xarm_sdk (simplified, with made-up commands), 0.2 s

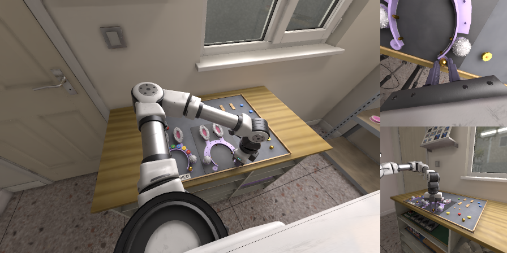R 458 -308 31, 0 0 -100, 53 -85 0, 20. Base. Camera 245 -21 598, 63 -17 -75, -26 -96 0
arm.set_servo_cartesian([458.0, -308.3, 30.7, -179.9, 0.2, 32.2])
arm.set_gripper_position(154)
base.move(0.0, 0.0, 0.0)

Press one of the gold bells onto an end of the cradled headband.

arm.set_servo_cartesian([458.0, -308.3, 30.8, -179.9, 0.1, 32.2])
arm.set_gripper_position(243)
base.move(0.0, -0.2, 0.0)
